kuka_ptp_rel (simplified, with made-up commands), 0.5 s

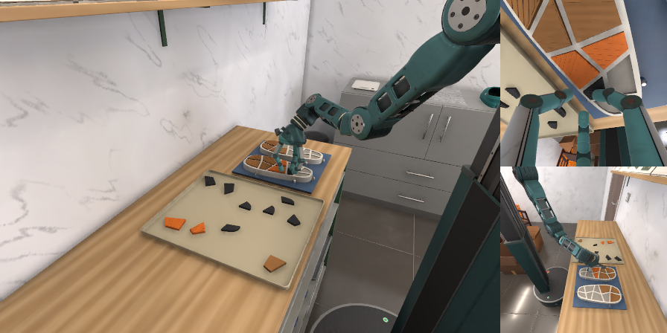R joints 63 30 59 47 -87 114, 367 -335 60, 4 28 -96, -99 -12 -7, 36, tips 0 -28 152, 22 12 152, -23 13 152. Torso joints 779. Base. Camera 417 601 622, 9 -85 -51, -99 -10 1

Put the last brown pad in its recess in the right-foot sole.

PTP_REL {A1 -8.35, A2 -5.63, A3 19.82, A4 -1.54, A5 -15.44, A6 2.95}
GRIP(53.7)
SET_thumb({thumb_x 0.0, thumb_y -3.7, thumb_z 0.0})
SET_index({index_x -20.4, index_y -11.3, index_z -3.3})
SET_middle({middle_x -3.4, middle_y 2.2, middle_z 0.0})
SET_base({forward 0.0, left 0.0, turn_left -0.05})
